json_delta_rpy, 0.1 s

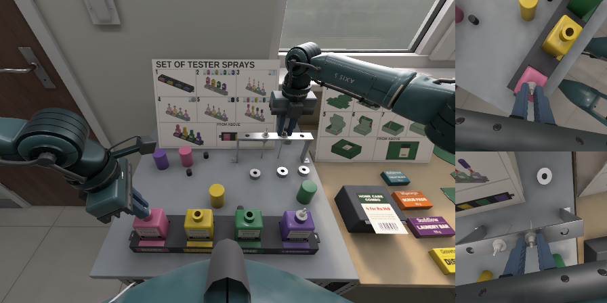R 579 -172 130, 0 0 -100, 0 -100 0, 19. L 320 176 136, 7 -20 -98, -94 -34 0, 10. Base. Head 0 45. Camera 111 0 506, 71 0 -70, 0 -100 0

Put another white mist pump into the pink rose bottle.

{"right": {"grip": 0.09}, "left": {"grip": 0.19}}
